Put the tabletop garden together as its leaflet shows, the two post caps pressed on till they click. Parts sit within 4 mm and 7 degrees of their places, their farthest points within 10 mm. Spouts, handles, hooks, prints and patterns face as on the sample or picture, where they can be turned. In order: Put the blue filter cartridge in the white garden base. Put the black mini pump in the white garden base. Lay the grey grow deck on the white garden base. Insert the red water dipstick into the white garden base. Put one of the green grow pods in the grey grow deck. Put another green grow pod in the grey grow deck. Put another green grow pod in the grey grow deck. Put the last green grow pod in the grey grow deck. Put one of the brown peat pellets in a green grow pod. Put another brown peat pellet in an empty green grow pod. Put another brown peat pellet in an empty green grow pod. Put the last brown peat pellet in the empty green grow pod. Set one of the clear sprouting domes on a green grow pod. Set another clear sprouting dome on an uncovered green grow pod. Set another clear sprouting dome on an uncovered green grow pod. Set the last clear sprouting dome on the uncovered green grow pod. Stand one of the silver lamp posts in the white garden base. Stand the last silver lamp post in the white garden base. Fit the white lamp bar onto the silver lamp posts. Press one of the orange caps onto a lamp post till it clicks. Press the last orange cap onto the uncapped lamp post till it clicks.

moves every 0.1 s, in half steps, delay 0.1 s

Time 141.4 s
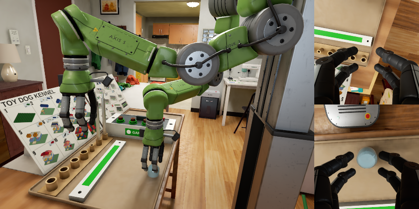C517 R499607393500600500473500404045t519469646i518530646m482531647r482469647e556526443 L448554366500600500496500400032t519524647i518476647m482476647r482524647e523510361

R503518499
R502508501499500502500
R502502501
hold
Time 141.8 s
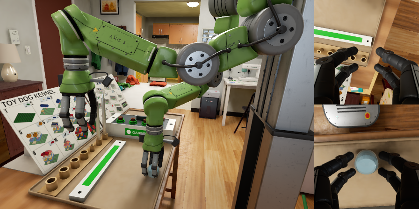C517 R499609393500600500473500404045t519469646i518530646m482531647r482469647e556527443 L448554366500600500496500400032t519524647i518476647m482476647r482524647e523510361

hold
Rt500502500i500497500m500497500r500503500
Rt500507500i500492500m500491500r500509500
Rt500511500i500488500m500488500r500512500
Rt500511500m500490500r500510500
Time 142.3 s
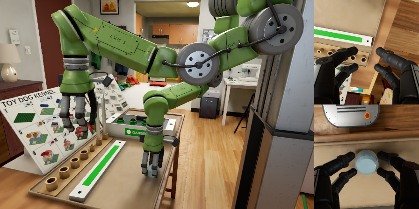C517 R499609393500600500473500404030t519477646i518523647m482523647r482477647e556527443 L448554366500600500496500400032t519524647i518476647m482476647r482524647e523510361

Rt500503500i500495499m500494499r500505499
Rt500504498i500491496m500491496r500509496
R502496501t500507497i500486495m500487495r500513495
R501484506i500488496m500489496
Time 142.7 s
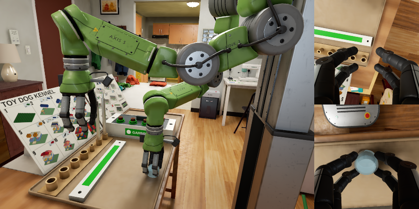C517 R499608393500600500473500404028t519477646i518521646m482521646r482478646e556527443 L448554366500600500496500400032t519524647i518476647m482476647r482524647e523510361

R501470514t499506498i500491497m500492497r500510497
R497464538500496500500t499504498i500493498m500494498r500508497
R493460564500492500500t499505498
R490460585502492501500t500506498i500491497m500491497r500510497
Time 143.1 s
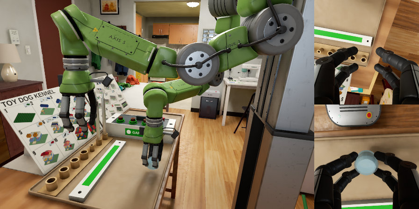C517 R498600403500600499477499403028t518477646i518522646m482521646r482478646e559526447 L448554366500600500496500400032t519524647i518476647m482476647r482524647e523510361

R489460599502490501500t500507498i500490497m500490497r500511497
R487462605500490500500i500489497m500489497
R487462605503490499500
R487464605503490499500t500507498
